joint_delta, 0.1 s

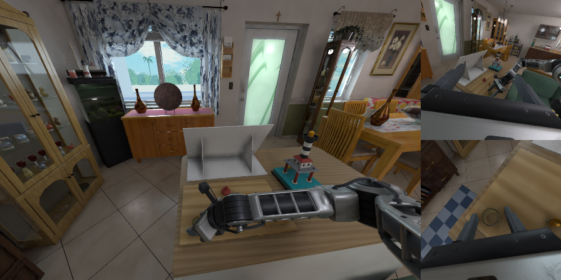R joints 65 39 -92 118 -142 55 46, 425 -28 37, 44 43 -79, 70 -71 0, 58. L joints 26 38 32 121 -66 88 -22, 362 253 399, 41 -91 -7, -91 -40 -5, 110. Torso joints 471. Base. Camera 130 -17 494, 88 -16 -45, -18 -98 0

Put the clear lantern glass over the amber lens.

R500500500500500500500468 B500500500
